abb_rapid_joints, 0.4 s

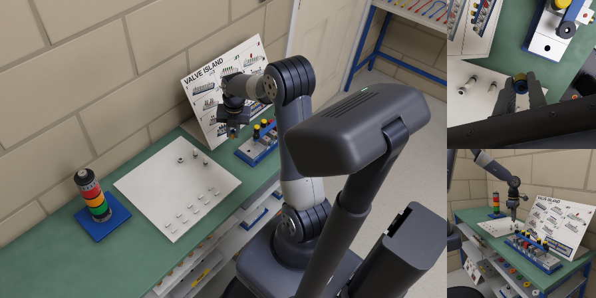R joints 20 33 90 0 56 31, 474 -150 939, 1 0 -100, -78 -62 -1, 19. Torso joints 498. Base. Camera -132 506 1904, 46 -46 -76, -71 -71 0
MoveAbsJ [20.0,33.3,90.2,0.0,55.9,31.3], vmax, fine, tool0;
g_MoveTo 19.4;
Set_torso [497.6];
Set_base [0.0,0.0,0.0];

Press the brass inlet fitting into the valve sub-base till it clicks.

MoveAbsJ [27.4,36.0,94.8,-0.8,49.0,31.6], vmax, fine, tool0;
g_MoveTo 0.4;
